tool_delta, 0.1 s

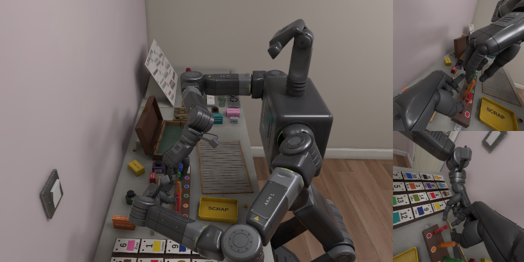R -53 780 866, 0 100 -1, -82 0 -57, 10, tips 15 29 124, 16 65 126, 7 43 74, -10 40 66, -21 39 60. L -77 837 839, 60 67 44, 59 0 -80, 11, tips 15 -29 124, 16 -66 125, 7 -44 74, -10 -40 66, -21 -39 60. Base. Camera 980, 1 56 83, 100 -2 0

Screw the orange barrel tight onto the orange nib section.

R485487494500500530500t500500500i500500500m500500500r500500500l500500500 L537478474482500516500t500501500i500500500m500500500r500499499l500500499 B500500500
